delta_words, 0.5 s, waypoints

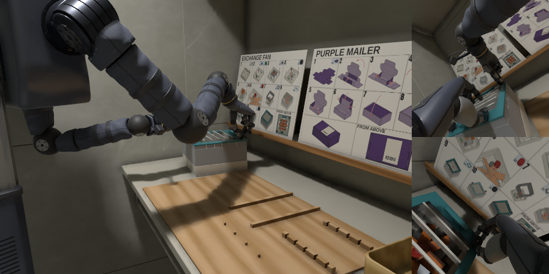R 122 249 1152, 0 100 0, 87 0 50, 16, tips 6 33 123, 25 65 125, 5 63 125, -10 42 56, -22 42 51. L -36 244 1132, 63 69 36, -59 73 -35, 11, tips 15 -29 123, 15 -66 125, 6 -44 74, -10 -40 66, -21 -40 59. Base. Camera 1189, -1 22 98, 100 3 0

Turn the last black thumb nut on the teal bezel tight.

R right 0 ccw 31 open 13t507493501i499503500m501507500r500499508l500498505 L left 1 down 9 away 1 tipleft 1 open 20t499520502i500500500m500500500r500500500l500500500 B500500500
